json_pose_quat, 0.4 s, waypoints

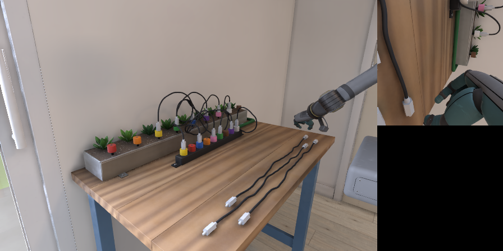R 388 -236 54, -1 -71 -71, 100 2 -3, 13, tips 12 21 105, 13 58 106, 5 37 62. Base. Camera 128 773 354, 65 -70 -30, -73 -68 -1
{"arm": {"position": [0.388, -0.236, 0.054], "rotation": [0.262, 0.643, 0.663, -0.280], "gripper": 0.013, "thumb": [0.012, 0.021, 0.105], "index": [0.013, 0.058, 0.106], "middle": [0.005, 0.037, 0.062]}, "base": [0.000, 0.000, 0.000]}

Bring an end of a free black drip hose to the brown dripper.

{"arm": {"position": [0.379, -0.236, 0.036], "rotation": [0.261, 0.643, 0.663, -0.280], "thumb": [0.012, 0.021, 0.104], "index": [0.013, 0.058, 0.105]}}
